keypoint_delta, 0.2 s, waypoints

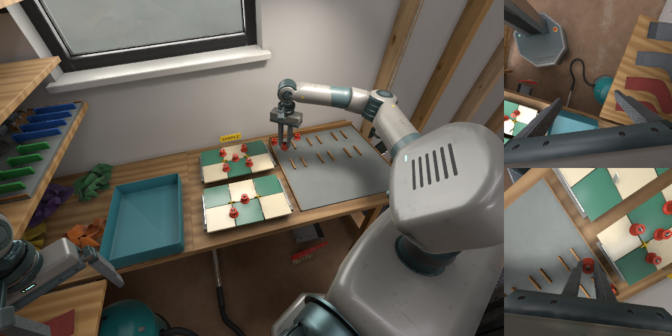R 109 682 836, 0 100 0, -88 0 48, 26. L -371 502 138, 0 100 0, -76 0 -65, 128. Base. Camera 817, -4 70 71, 100 6 0

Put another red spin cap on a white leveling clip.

R451500460477500517519500483 L500500500500500499500499500
